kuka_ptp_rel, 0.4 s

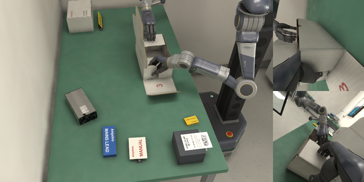R joints 56 57 -76 91 101 -79 -63, 440 -128 118, 0 22 -98, -1 98 22, 72, tips 15 4 124, 21 91 126, 4 90 125, -12 91 122, -28 93 108. L joints 79 29 -98 108 51 -53 -81, 470 104 41, 66 1 -75, -1 100 -1, 0, tips 13 -41 124, 22 -53 127, 6 -52 125, -13 -51 121, -27 -50 109. Torso joints 566. Base. Camera 705 1146 1019, -9 -68 -72, -99 15 -1

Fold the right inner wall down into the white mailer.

R: PTP_REL {A1 -0.35, A2 -3.42, A3 -1.08, A4 -1.52, A5 1.49, A6 2.68, A7 -3.52}
R: GRIP(58.7)
R: SET_thumb({thumb_x 0.1, thumb_y 5.1, thumb_z 0.0})
R: SET_index({index_x -0.1, index_y -5.2, index_z 0.0})
R: SET_middle({middle_x 0.0, middle_y -6.9, middle_z -0.3})
R: SET_ring({ring_x 0.1, ring_y -5.6, ring_z 0.0})
R: SET_little({little_x 0.1, little_y -6.6, little_z 0.9})
L: PTP_REL {A1 -0.12, A2 0.03, A3 0.14, A4 0.01, A5 0.02, A6 -0.07, A7 0.05}
